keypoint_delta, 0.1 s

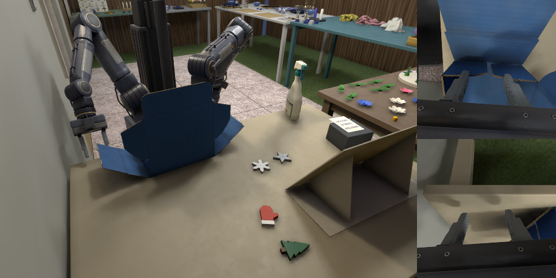R -401 522 720, 29 79 -54, 86 3 51, 60. L -29 477 799, 0 100 -1, 45 -1 -89, 56. Base. Camera 1186, -1 55 83, 100 2 0

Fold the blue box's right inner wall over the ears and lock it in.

R507520474498494494503489485 L502511498502500499498499507 B500500500
